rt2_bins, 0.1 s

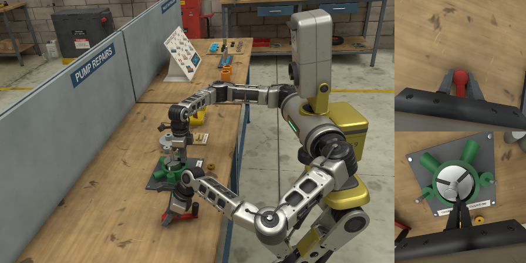R 510 -119 930, 0 0 -100, -30 -95 0, 5. L 598 135 866, 52 -5 -85, -15 -99 -3, 31. Base. Camera 517 1006 1725, -5 -86 -51, -99 11 -8

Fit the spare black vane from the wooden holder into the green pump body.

0 128 128 126 128 128 128 255 128 128 128 128 128 128 207 128 128 128
